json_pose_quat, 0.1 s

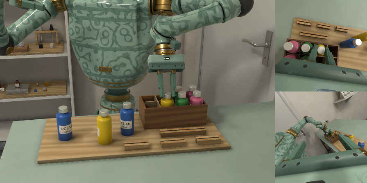R 412 -85 1226, -2 98 -18, 98 -2 -19, 110. L 477 332 968, 49 18 -85, 34 -94 -1, 24. Base. Camera 1441 506 1370, -89 -25 -38, -27 96 1
{"right": {"position": [0.412, -0.085, 1.226], "rotation": [0.500, -0.589, -0.492, -0.402], "gripper": 0.110}, "left": {"position": [0.477, 0.332, 0.968], "rotation": [0.050, -0.948, -0.166, -0.268], "gripper": 0.024}, "base": [0.000, 0.000, 0.000]}

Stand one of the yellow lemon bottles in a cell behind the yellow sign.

{"right": {"position": [0.413, -0.086, 1.226]}, "left": {"position": [0.478, 0.332, 0.968], "rotation": [0.044, -0.948, -0.167, -0.266], "gripper": 0.035}}
